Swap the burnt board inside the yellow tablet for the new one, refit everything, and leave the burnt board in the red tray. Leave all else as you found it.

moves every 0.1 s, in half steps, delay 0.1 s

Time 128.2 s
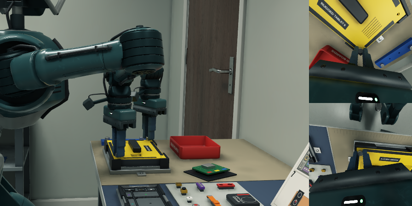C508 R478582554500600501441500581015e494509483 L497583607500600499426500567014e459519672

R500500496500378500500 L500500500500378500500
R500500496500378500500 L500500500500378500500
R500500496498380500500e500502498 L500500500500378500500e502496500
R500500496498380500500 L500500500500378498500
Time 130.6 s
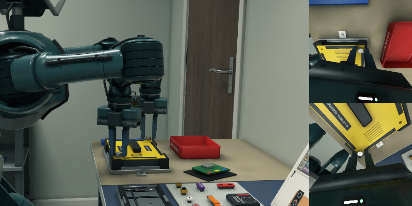C508 R478582554500600500593500464023e495513482 L497583607500600499599500484023e459516672

R500500500500622498500e500496502 L500502500500622500500e500504500
R498500500500622500500 L500500500500620500500
R498500500500622500500e500494502 L500500500502622500500
R500500500500622500500 L500500500502622502500
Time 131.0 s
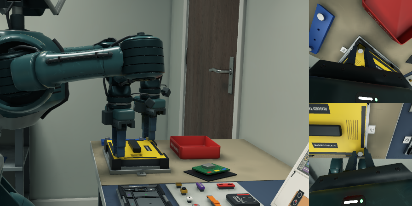C508 R478582554500600500533500405023e495512482 L497583607500600499551499414023e458516672

R502500500500622500500e498492502 L500500500500622502500
R500500500500622500500 L500500500500622502500e500502500
R500500502500622498500 L500500500500622500500
R498500500500622500500 L500498500500622500500
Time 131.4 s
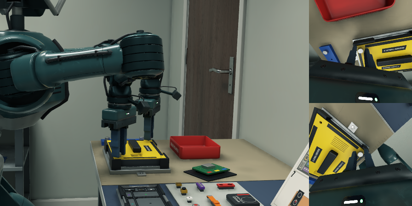C508 R478582554500600500448500415023e495511482 L497583607500600500467500406023e459518672

R500500500500620500500e498496500 L500500500500620500500e502502502
R500500500500622500500 L500500500500620500500
R500500500500622498500 L500500500502622502500
R500500500500622498500e498492502 L500500500502622502500e504502500
